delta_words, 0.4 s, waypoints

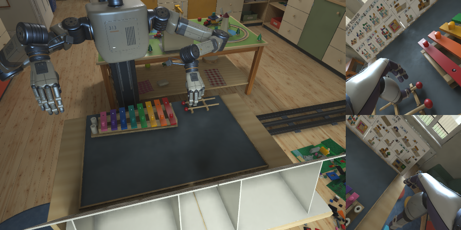R -397 468 610, 0 100 0, 38 0 -93, 96, tips 15 -12 123, 21 106 124, 4 106 125, -13 107 122, -28 104 102. L 86 647 830, 1 100 -4, -22 4 98, 22, tips 15 -29 124, 24 -65 125, 6 -65 125, -10 -40 66, -21 -39 60. Base. Camera 720, 0 66 75, 100 0 0

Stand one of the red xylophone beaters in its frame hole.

R right 0 L right 28 down 26 away 10 ccw 1 open 1t500500500i500500500m500500500r500499499l500500500 B500500500
